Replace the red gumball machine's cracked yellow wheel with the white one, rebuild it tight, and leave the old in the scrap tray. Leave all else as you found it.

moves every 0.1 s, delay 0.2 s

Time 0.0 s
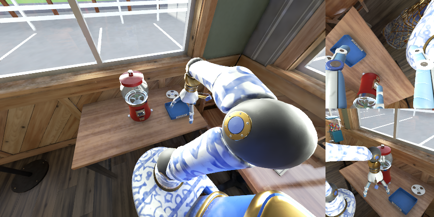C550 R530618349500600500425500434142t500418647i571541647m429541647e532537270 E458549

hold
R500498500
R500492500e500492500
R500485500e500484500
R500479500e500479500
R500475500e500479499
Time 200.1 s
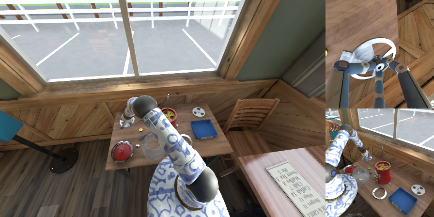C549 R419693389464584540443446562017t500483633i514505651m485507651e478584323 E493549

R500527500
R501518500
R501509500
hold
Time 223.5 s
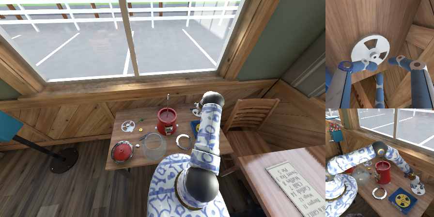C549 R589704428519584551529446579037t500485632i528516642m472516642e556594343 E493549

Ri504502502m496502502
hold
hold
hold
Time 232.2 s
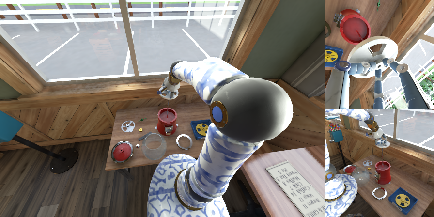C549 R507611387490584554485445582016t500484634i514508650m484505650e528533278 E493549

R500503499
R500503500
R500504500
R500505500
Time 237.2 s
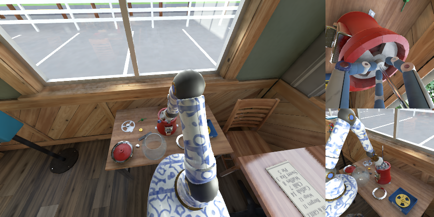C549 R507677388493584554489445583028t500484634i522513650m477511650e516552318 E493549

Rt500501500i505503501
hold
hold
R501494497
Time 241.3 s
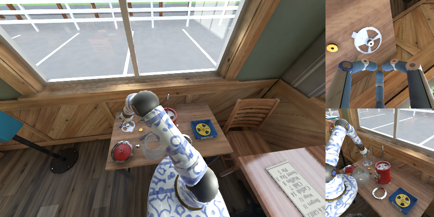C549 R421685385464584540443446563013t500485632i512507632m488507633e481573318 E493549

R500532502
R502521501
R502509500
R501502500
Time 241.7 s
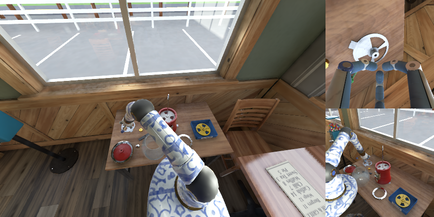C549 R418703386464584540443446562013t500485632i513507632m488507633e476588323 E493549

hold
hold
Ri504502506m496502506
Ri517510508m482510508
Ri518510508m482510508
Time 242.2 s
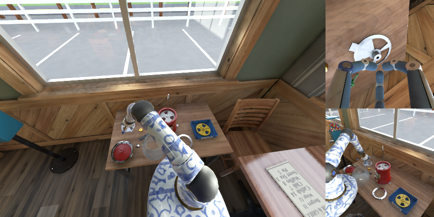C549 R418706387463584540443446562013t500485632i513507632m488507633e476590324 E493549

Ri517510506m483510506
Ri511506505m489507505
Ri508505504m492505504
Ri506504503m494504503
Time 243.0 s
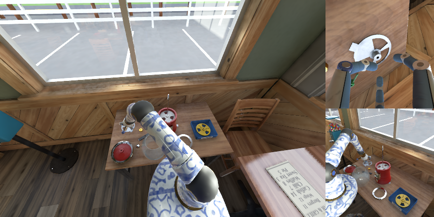C549 R418706387463584540443446562052t500486632i538522646m462522646e476590324 E493549

hold
R498506503500500501500
R497513505500501501500
R497517504
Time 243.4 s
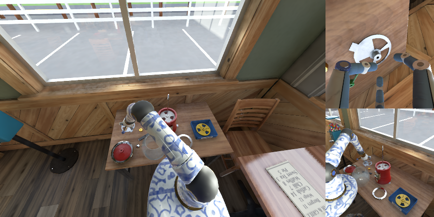C549 R418706387463584540443446562053t500485632i539522646m462522646e476590324 E493549

R498517502
R499515501
R500512501
R500507500
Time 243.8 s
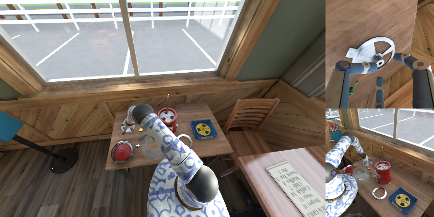C549 R417713388463584540444446562053t500485632i539522646m462522646e474596326 E493549

hold
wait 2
R500501500
R500504500
R500505500
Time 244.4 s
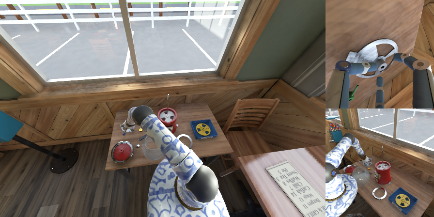C549 R417716388463584540444445562053t500485632i539522646m462522646e474599326 E493549

R501505499
R501505499
R500505500
R500500500
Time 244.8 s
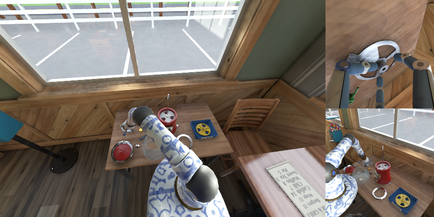C549 R417718388463584540444445562053t500485632i539522646m462522646e474601326 E493549

hold
Rt500499501
hold
hold
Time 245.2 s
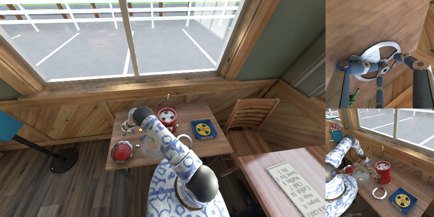C549 R417718388463584540444445562053t500486632i539522646m462522646e474601327 E493549

hold
hold
R498498502501501500500
R497496504
R497496503
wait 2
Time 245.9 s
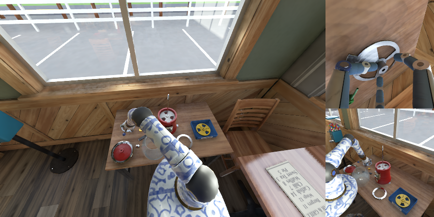C549 R416718389464584541444445562053t500486632i539522646m462522646e473602326 E493549

hold
Ri487493501m512493501
Ri491495504m508495504
Ri491495503m509495503
Ri491495502m509495502
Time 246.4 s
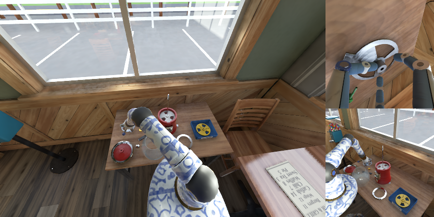C549 R416717389464583541444445562051t500485632i537521647m463522647e473601326 E493549

Ri489494501m511493501
Ri488493500m512493500
Ri487492498m513492498
Ri485492496m515491496
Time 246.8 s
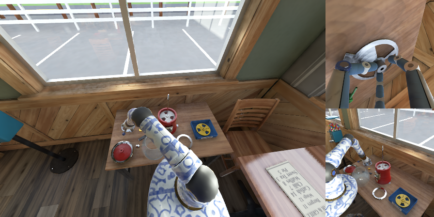C549 R416717389464583541444445562032t500485632i525514650m475515650e473601326 E493549

hold
Ri485492495m515492495
Ri484493494m516493494
hold
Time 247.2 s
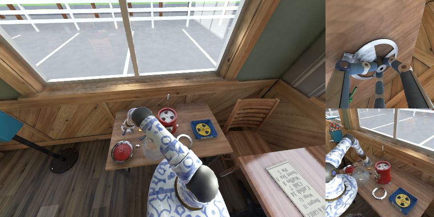C549 R416717390463583541444445562017t500485633i516507650m485507650e473601326 E493549

hold
R501497500
R501491500
R500482500
R502474500
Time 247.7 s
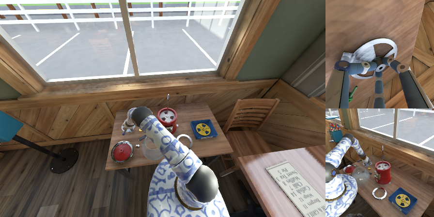C549 R416716389464583541444445562017t500484633i515506650m485506650e473601325 E493549

R506463500
R510454500500501500500
R515450499500502500500
R520450499500503500500
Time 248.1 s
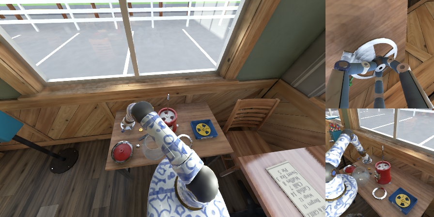C549 R418703389463583542445445562017t500483633i515506650m485506650e475591324 E493549

R524451500500503500500
R527453500499503500500
R530456499499504500500
R532457499500505499500
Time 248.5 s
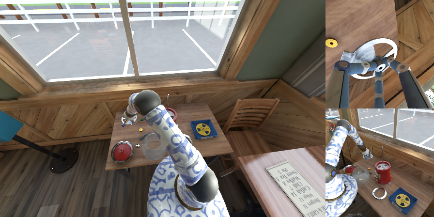C549 R427681389465583543447444564017t500483633i515506650m485506650e483572319 E493549

R534457500500505499500
R534459500499505500500
R536460500499505500500
R536459499500505499500
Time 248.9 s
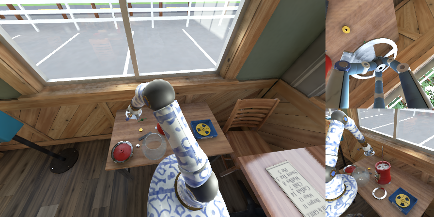C549 R440665389468583545451444567017t500483633i515506650m485506650e494557313 E493549

R535458499500506499500
R536459500500506500500
R536460500500506500500
R535459500499507499500
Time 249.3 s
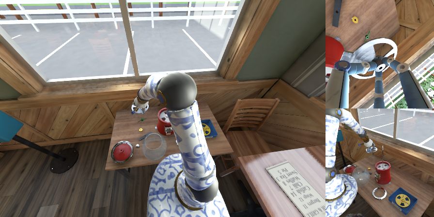C549 R457645388472583548458444572017t500483633i515506650m485506650e505545303 E493549

R534459499499507499500
R535459500500507500500
R536459500500507500500
R536459500500507500500
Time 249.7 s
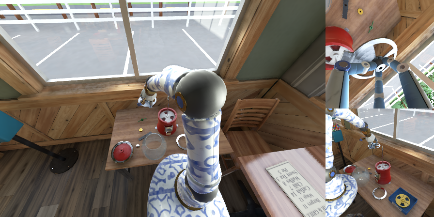C549 R473628388477583550465445576017t500483633i515506650m485506650e515538292 E493549

R536460500500507499500
R537461500500507499500
R538465500500508500500
R538472500500509500500
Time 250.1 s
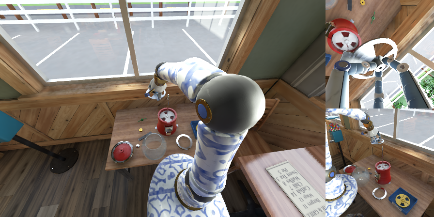C549 R489610388482583552473445579017t500483633i515506650m485506650e523534282 E493549

R533486501500508500500
R524502501499505500500
R517518500499504499500
R510527500500503499500
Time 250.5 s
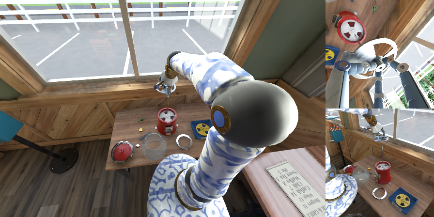C549 R504601387487583554482445581017t500483633i515506650m485506650e527533276 E493549

R504525500
R501519500
R500510499
hold
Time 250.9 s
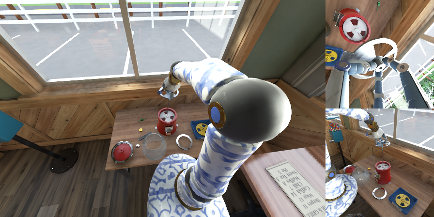C549 R508612387490584554484445582017t500483633i515506650m485506650e527533277 E493549

hold
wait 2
R500501500
R500502500
R499503500
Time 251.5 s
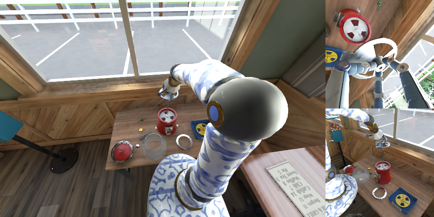C549 R508613387490584554484445582017t500483633i515506650m485506650e527533278 E493549

R500504500
R500504500
R500504500
R500504500
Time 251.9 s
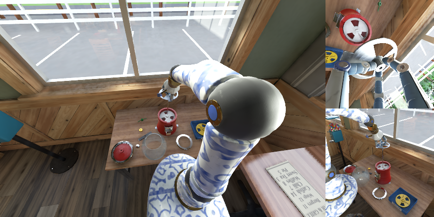C549 R507615387490584554484445582017t500483633i515506650m485506650e527533279 E493549

R500504500
R500504500
R501504500
R501503500
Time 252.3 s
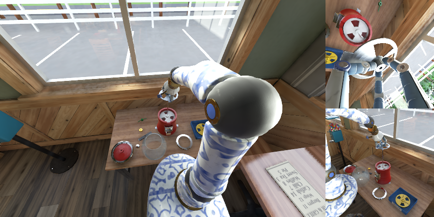C549 R507616388490584554484445582017t500483633i515506650m485506650e526533280 E493549

hold
hold
hold
R500506500
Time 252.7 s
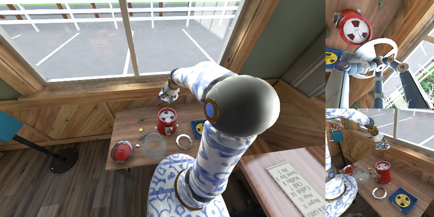C549 R507618387490584554484445582017t500483633i516506650m485505650e526533280 E493549

R500515500
R500526500
R501535500
R501543500
